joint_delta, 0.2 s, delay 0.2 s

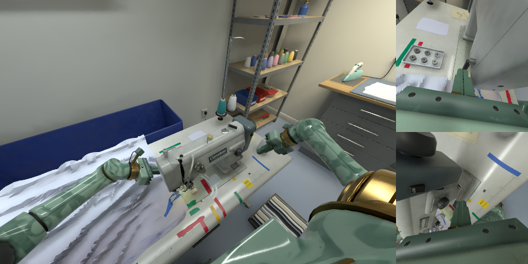R joints -18 47 34 102 108 -96 56, 357 -491 175, 43 36 -83, -51 -66 -55, 0. L joints 61 15 -84 61 -74 46 98, 509 -63 120, 1 -81 -58, -100 -5 5, 0. Torso joints 388. Base. Head -28 42. Camera 123 -39 672, 66 -35 -67, -47 -88 0

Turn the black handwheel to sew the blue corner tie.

R632535529259617444219500 L498498501496501501496505 T501 B500500500
